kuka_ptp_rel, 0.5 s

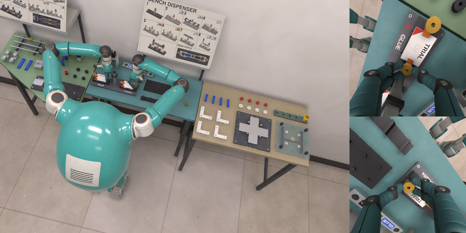R joints 110 57 -71 108 -83 89 117, 468 -91 860, -5 3 -100, -76 65 5, 16, tips 0 -17 145, 12 15 146, -12 16 146. L joints 114 58 -77 108 -81 86 100, 468 95 862, -4 -2 -100, 91 42 -5, 16, tips 0 17 145, 12 -17 146, -12 -16 146. Torso joints 371. Base. Camera -600 -367 2462, 49 -1 -87, 21 -97 13

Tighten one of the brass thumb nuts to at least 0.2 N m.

R: PTP_REL {A1 -0.05, A2 0.14, A3 0.04, A4 0.21, A5 -0.13, A6 -0.19, A7 2.38}
R: GRIP(21.4)
R: SET_thumb({thumb_x 0.0, thumb_y -10.8, thumb_z 2.6})
R: SET_index({index_x 0.0, index_y 9.1, index_z 1.8})
R: SET_middle({middle_x 0.0, middle_y 12.2, middle_z 2.9})
L: PTP_REL {A1 -1.28, A2 -1.90, A3 2.01, A4 -1.16, A5 -1.11, A6 3.30, A7 -39.77}
L: GRIP(0.0)
L: SET_thumb({thumb_x 0.0, thumb_y 2.8, thumb_z 1.8})
L: SET_index({index_x 0.0, index_y -2.9, index_z 0.9})
L: SET_middle({middle_x 0.0, middle_y -2.3, middle_z 0.9})
